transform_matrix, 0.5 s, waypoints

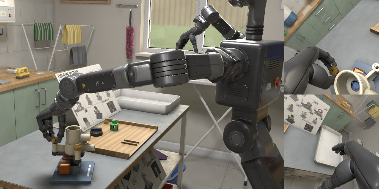R 392 -190 370, 0 0 -100, 100 0 0, 96, tips 15 -12 123, 21 106 124, 4 106 125, -13 107 122, -28 104 102. L 402 635 133, -1 0 -100, -99 -14 1, 18, tips 16 -29 124, 24 -63 126, 6 -62 125, -10 -43 56, -22 -41 51. Base. Camera -451 1282 539, 59 -77 -23, -79 -61 4
right matrix: 0.000 1.000 -0.002 0.392 1.000 0.000 -0.001 -0.190 -0.001 -0.002 -1.000 0.370; gripper: 0.096; thumb: 0.015 -0.012 0.123; index: 0.021 0.106 0.124; middle: 0.004 0.106 0.125; ring: -0.013 0.107 0.122; little: -0.028 0.104 0.102
left matrix: 0.135 -0.991 -0.009 0.402 -0.991 -0.135 0.000 0.635 -0.002 0.009 -1.000 0.133; gripper: 0.018; thumb: 0.016 -0.029 0.124; index: 0.024 -0.063 0.126; middle: 0.006 -0.062 0.125; ring: -0.010 -0.043 0.056; little: -0.022 -0.041 0.051
base: 0.000 0.000 0.000

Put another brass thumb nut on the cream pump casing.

right matrix: 0.000 1.000 -0.002 0.393 1.000 0.000 -0.001 -0.189 -0.001 -0.002 -1.000 0.370
left matrix: -0.402 -0.915 -0.029 0.403 -0.915 0.403 -0.024 0.635 0.034 0.017 -0.999 0.132; gripper: 0.004; thumb: 0.015 -0.030 0.124; index: 0.024 -0.062 0.126; middle: 0.006 -0.062 0.124
